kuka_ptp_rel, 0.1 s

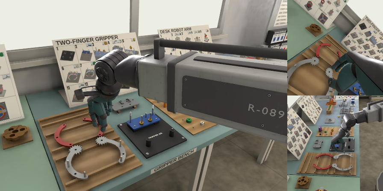R joints -24 84 54 -12 -58 25, 613 234 106, -15 -2 -99, 99 5 -15, 27, tips 15 26 122, 24 68 123, 6 69 123, -8 31 79, -18 32 70. Torso joints 637. Base. Camera 83 401 510, 75 -45 -48, -49 -87 5

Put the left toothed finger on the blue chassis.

PTP_REL {A1 0.04, A2 -0.16, A3 -1.1, A4 3.46, A5 1.63, A6 -6.96}
GRIP(27.4)
